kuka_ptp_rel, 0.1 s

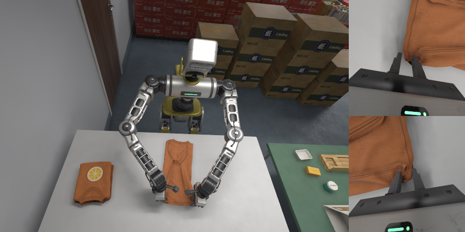R joints 73 26 -89 64 81 -62 -47, 581 -130 830, 18 19 -96, 98 -8 17, 28. L joints 77 5 -97 40 93 -61 -61, 604 31 828, 14 -22 -96, -98 8 -16, 28. Torso joints 424. Base. Camera 838 -182 1892, -62 9 -78, 2 99 10

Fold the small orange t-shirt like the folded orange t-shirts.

R: PTP_REL {A1 0.05, A2 -0.27, A3 0.14, A4 -0.75, A5 -0.45, A6 0.64, A7 -0.42}
L: PTP_REL {A1 -0.13, A2 -0.93, A3 0.29, A4 -1.92, A5 -0.24, A6 0.56, A7 -1.03}
